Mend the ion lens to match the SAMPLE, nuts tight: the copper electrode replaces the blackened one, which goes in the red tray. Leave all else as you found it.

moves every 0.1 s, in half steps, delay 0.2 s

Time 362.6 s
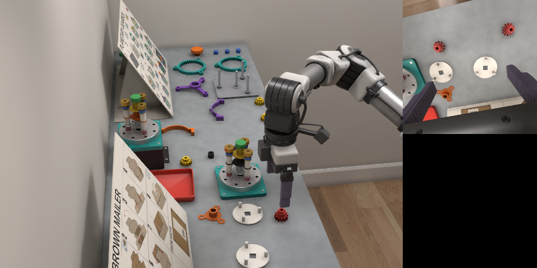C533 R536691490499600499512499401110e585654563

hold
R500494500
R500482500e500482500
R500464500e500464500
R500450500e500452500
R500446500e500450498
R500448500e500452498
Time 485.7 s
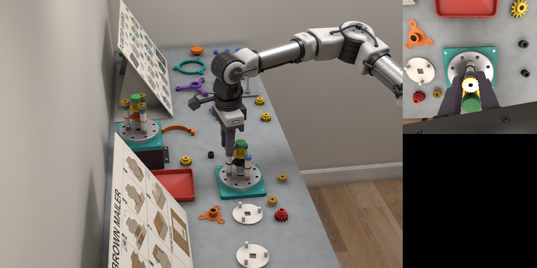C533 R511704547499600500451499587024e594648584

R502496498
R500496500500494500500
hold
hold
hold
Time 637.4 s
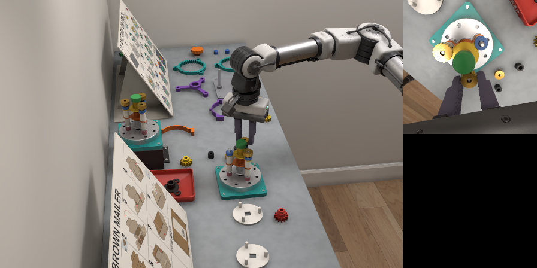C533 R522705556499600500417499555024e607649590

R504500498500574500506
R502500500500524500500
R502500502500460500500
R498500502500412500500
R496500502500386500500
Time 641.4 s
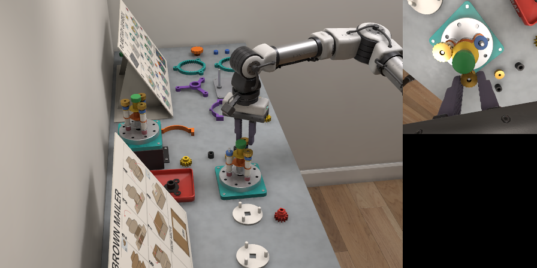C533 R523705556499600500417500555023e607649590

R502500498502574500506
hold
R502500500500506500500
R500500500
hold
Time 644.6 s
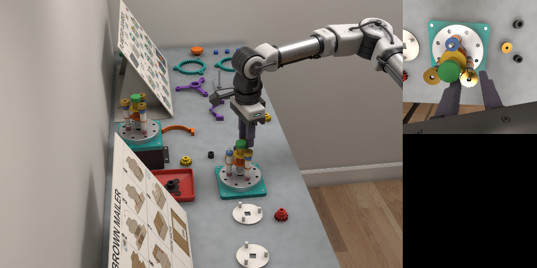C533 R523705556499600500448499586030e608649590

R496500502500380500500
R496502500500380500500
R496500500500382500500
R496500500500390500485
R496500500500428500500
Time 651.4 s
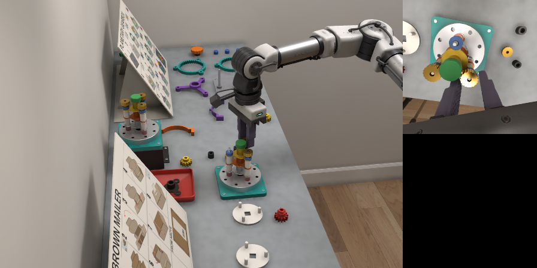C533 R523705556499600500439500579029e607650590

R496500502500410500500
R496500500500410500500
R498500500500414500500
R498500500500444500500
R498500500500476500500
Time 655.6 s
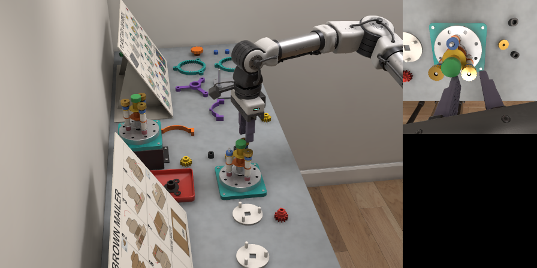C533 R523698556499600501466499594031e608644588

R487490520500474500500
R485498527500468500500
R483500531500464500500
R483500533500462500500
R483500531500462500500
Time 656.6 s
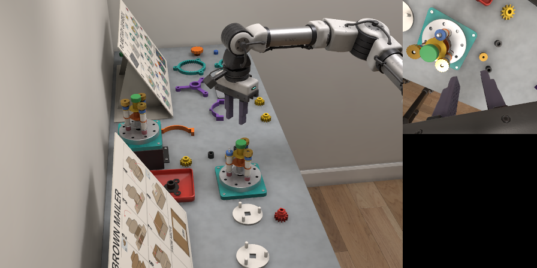C533 R516694569499600500422499563034e604648588

R487532522500472500500
R491558518500480500500
R494582510500488500500
R498592504500494500500
R500590500
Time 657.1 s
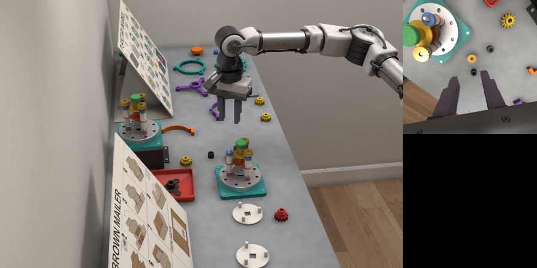C533 R512703575499600500409499542034e602654589

R500572500
R500552502
R500530500
hold
hold
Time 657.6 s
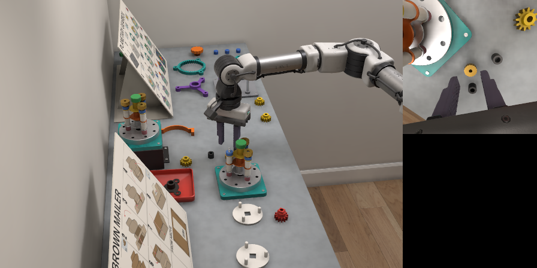C533 R512721575499600500408499540034e602662590

hold
hold
R500510500
R500520500
R500528500
R500528500
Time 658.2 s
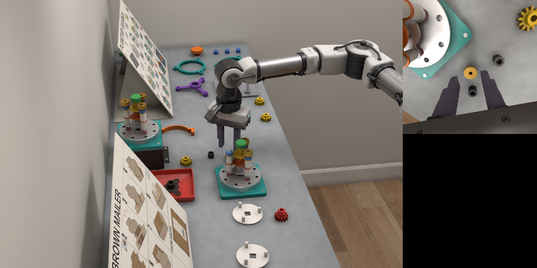C533 R512723575499600500408499540034e602663590

R500526500
R500524500
R500522500
R500520500
R500514500
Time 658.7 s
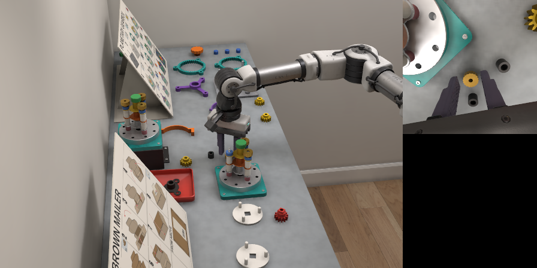C533 R512729575499600500408499540034e602666590

hold
hold
R500498500500500502466
hold
hold
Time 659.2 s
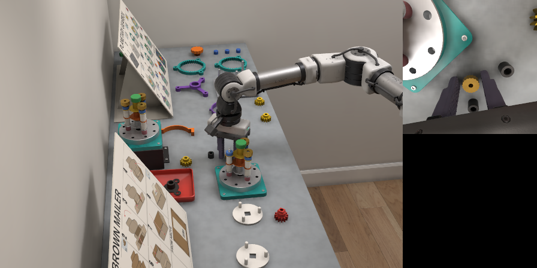C533 R512732575499600500408499540034e602667590

hold
hold
hold
hold
hold
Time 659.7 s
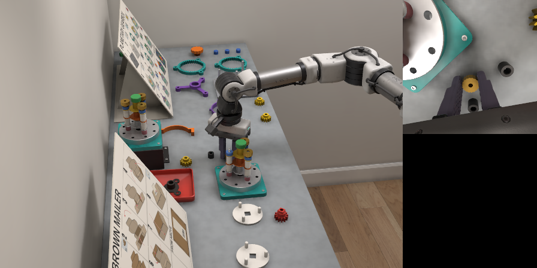C533 R512732575498600500408499540024e602667590

R500488500
R500472500500500498500
R500446500
R500426500
R500406500
R500396498
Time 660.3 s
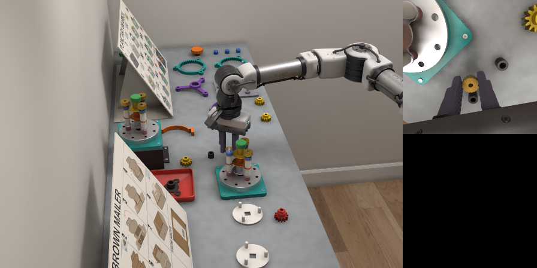C533 R512722575499600500408499540024e602662590

R498392494500502500500
R497398484500506500500
R497416468500512500500
R496440450500518500500
R496468430500524500500
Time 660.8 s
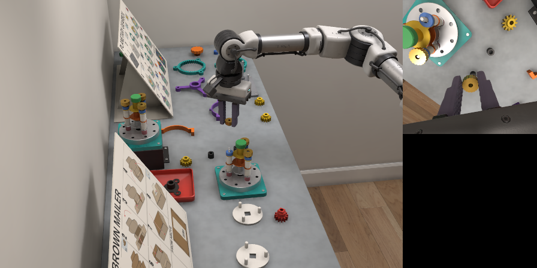C533 R512697572499600500410499544024e601649588

R495488416500530500500
R495498414500530500500
R493502424500528500500
R496512442500522500500e478504491
R499524460500514498500
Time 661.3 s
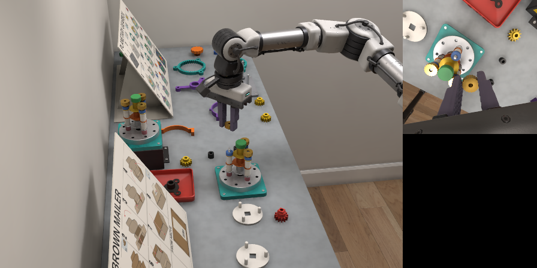C533 R511693553499600500423499564024e596645584

R499532478500508500500
R500532490
R500520498
hold
hold
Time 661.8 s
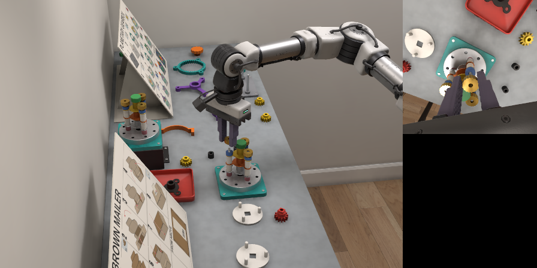C533 R511699547499600501428499569024e594648584

R500500500
hold
R500502500
R502506502
R502510502498500498500
R500510500
R500510500
R500512500
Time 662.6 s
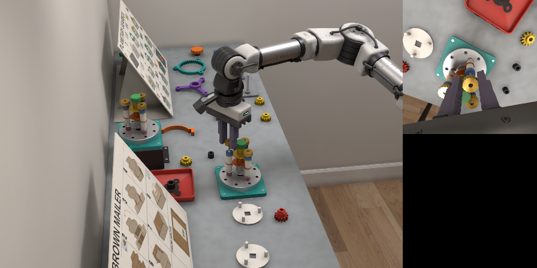C533 R511701547500600500428500569024e594649584

R500514500
R500516500
R500512500
hold
R500506500500500500500
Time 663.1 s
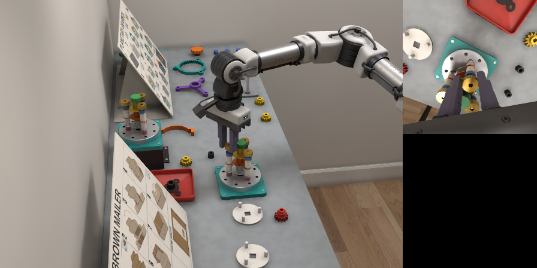C533 R511704547500600500428500569024e593650584

hold
hold
R500504502500542500500
R498504504500584500500
R498504504500608500500
R498504504502610500500
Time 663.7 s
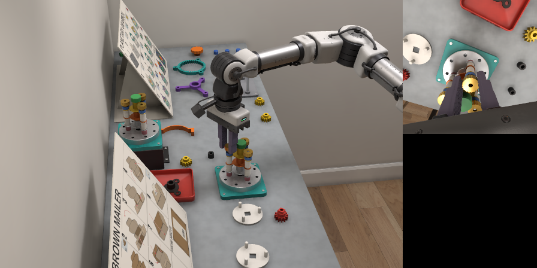C533 R510704547499600500449500586024e594649584

R500504504502612500500
R500504504500612500500
R502504504500610500500
R502504504502604500510
R502504502500570500505
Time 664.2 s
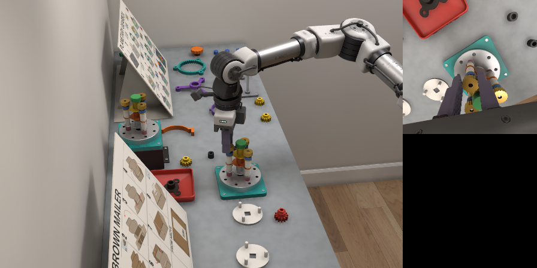C533 R510704548499600500540501591024e594644583

R500502500500524500500
R500502498500460500500
R498502496500410500500
R500500496500386500500
R498500496500380500500
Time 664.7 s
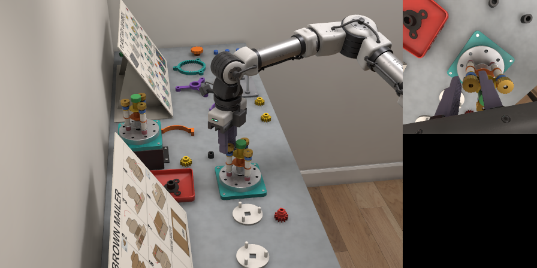C533 R510704548499600500541500591029e595644583

R500500496500380500500
R500500494500380500500
R502500496500380500500
R504500496500388500486
R502500498500428500500
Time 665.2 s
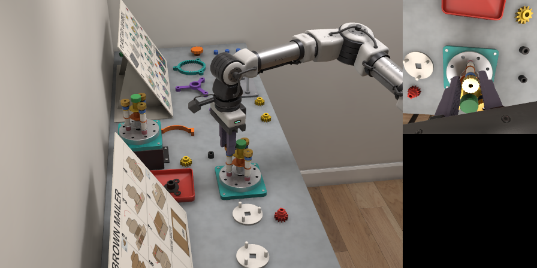C533 R510704547499600500442499581029e594649584

R500500500500478500500
R498500502500542500500
R498500502500588500500
R498500504500614500500e502488498
R498500504500618500500
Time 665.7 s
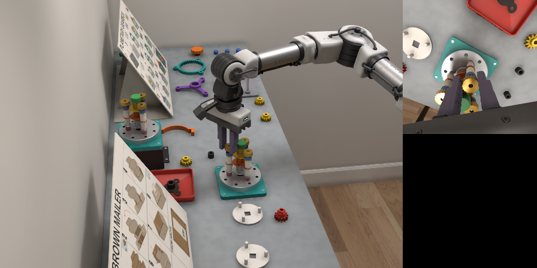C533 R510704547499600500440500580024e594649584

R500500504500620500500
R500500504500620500500
R502500504500620500500
R502500504500612500510
R502500502500574500505
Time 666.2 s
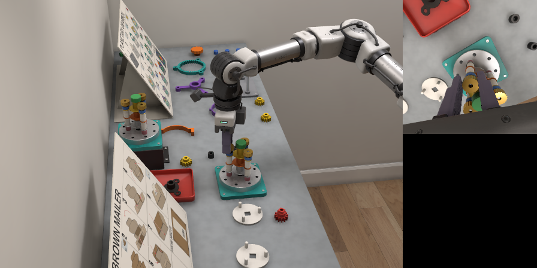C533 R510704548499600500539501592024e595644583

R502500500500524500500
R500500498500460500500
R498500498500410500500
R498500496500384500500
R498500496500380500500
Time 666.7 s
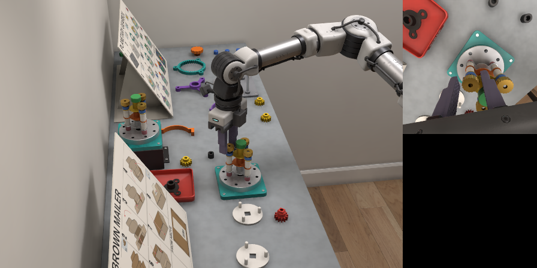C533 R511704548499600500541501591029e595644583

R500500496500380500500
R500500494500380500500
R502500496500380500500
R504502496500388500486
R502500498500428500500
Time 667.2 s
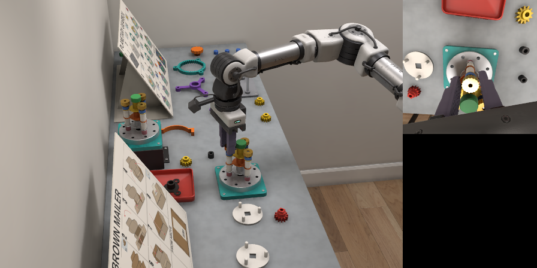C533 R510704547499600500442500581029e593649584

R500500500500478500500
R498500502500542500500
R498500502500588500500
R498500504500614500500
R498500504500620500500e502486498
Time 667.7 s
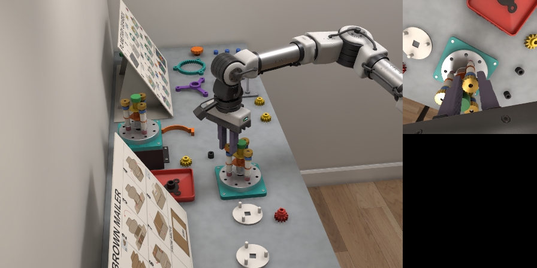C533 R510704547499600500440500580024e594649584

R500500504500620500500
R500500504500618500500
R502500504500618500500
R502500504500612500510
R502500502502574500505
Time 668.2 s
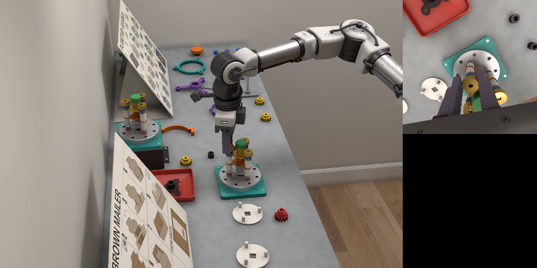C533 R510704548499600500538501592024e595645583

R500500500500524500500
R500500498500460500500
R498500498500412500500
R498500496500386500500
R498500496500380500500
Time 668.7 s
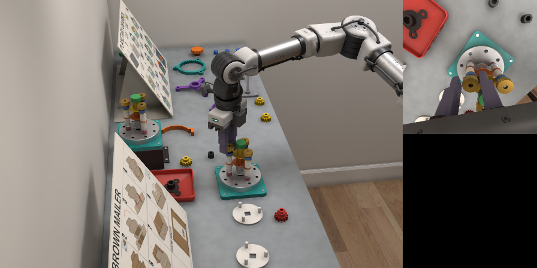C533 R510704548499600500542500591029e595644583

R500500496500380500500
R502500494500380500500
R504500496500380500500
R502502496500388500486
R502500498500426500500
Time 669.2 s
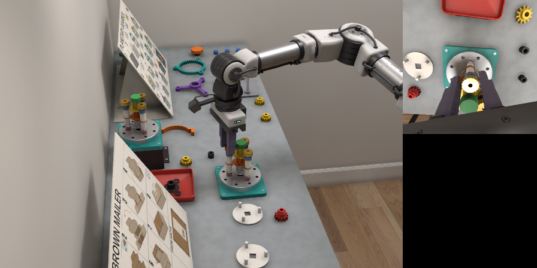C533 R511704547499600500442500582029e594649584

R500500500500478500500
R500500502500542500500
R498500504500590500500
R498500504500614500500
R498500504500618500500e500486496
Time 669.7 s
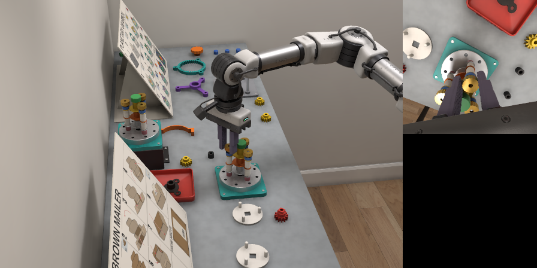C533 R510704547499600500440499580024e594649584

R500500504500618500500
R500500504500620500500
R502500504500620500500
R502500504500612500510
R502500502500574500505
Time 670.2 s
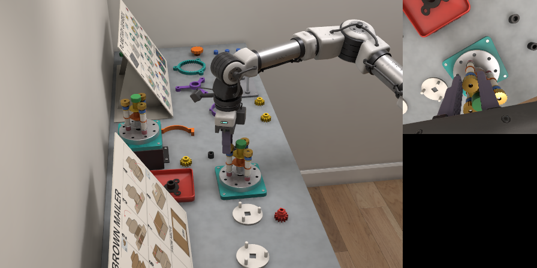C533 R510704548499600500539500592024e595645583

R500500502500532500500
R500500500
hold
hold
hold
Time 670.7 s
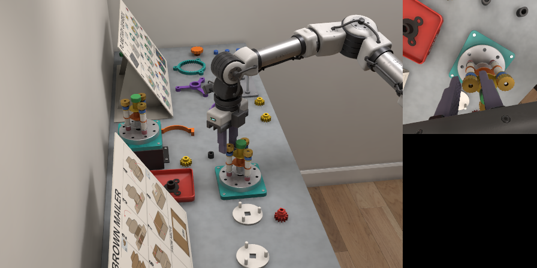C533 R511704548499600500567501575029e595642583

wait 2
R500500498500454500500
R498500498500406500500
R498500496500382500500
R498500496500380500500
R500500494500380500500
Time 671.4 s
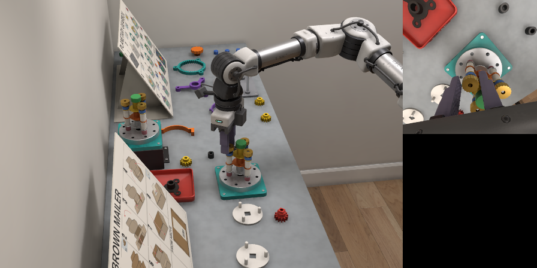C533 R510704548499600500522500598029e594645583

R500500494500380500500
R502502496500380500500
R502502496500388500486
R502500498500426500500
R502500500500476500500
